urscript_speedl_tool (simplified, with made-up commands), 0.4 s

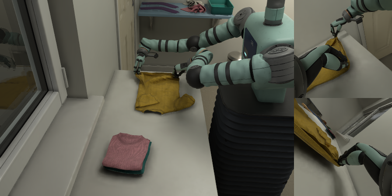R -47 702 1241, -23 82 -53, -20 -57 -80, 0, tips 11 40 104, 19 37 104, 2 40 106. L 178 711 1221, -8 94 34, 100 9 1, 0, tips 14 -38 103, 20 -44 105, 4 -42 103. Base. Camera 1542, 1 58 82, 100 -1 0

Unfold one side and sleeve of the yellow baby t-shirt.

right: speedl(in_tool([0.020, -0.006, -0.016, -0.08, 0.04, -0.03]), a=5)
right: rq_move(255)
right: set_thumb([0.000, 0.000, 0.000])
right: set_index([0.000, 0.000, 0.000])
right: set_middle([0.000, 0.000, 0.000])
left: speedl(in_tool([-0.001, 0.001, 0.020, 0.00, 0.00, 0.00]), a=5)
left: rq_move(255)
left: set_thumb([0.000, 0.000, 0.000])
left: set_index([0.000, 0.000, 0.000])
left: set_middle([0.000, 0.000, 0.000])
set_base([0.000, 0.000, 0.000])
